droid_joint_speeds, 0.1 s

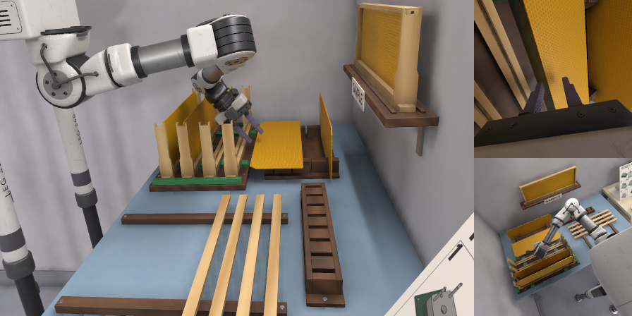R joints -2 101 -110 119 58 -89 37, 598 354 70, 62 0 -79, 79 -1 62, 37. Torso joints 646. Base. Camera 714 -818 458, -14 92 -36, 99 12 -7

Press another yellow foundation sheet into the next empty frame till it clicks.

[0.00, 0.00, 0.00, 0.00, 0.00, 0.00, 0.00, 0.67, 0.000, 0.000, 0.000, 0.00]
